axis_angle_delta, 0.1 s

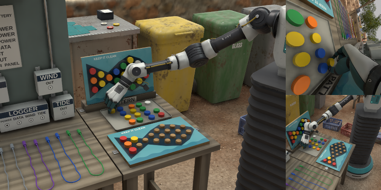R 468 -687 20, 11 -39 -91, 96 27 0, 17, tips 15 24 125, 15 67 126, 6 44 74, -10 40 66, -22 39 59. Base. Camera 1484 490 850, -65 -62 -44, -69 72 1

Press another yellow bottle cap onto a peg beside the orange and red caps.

position: 0.0 0.0 0.1; gripper: 0.0; thumb: -0.1 0.5 -0.1; index: 0.0 -0.6 0.0; middle: 0.0 0.0 -0.1; ring: 0.0 0.0 0.0; little: 0.0 0.0 0.0
base: 0.0 0.0 0.0
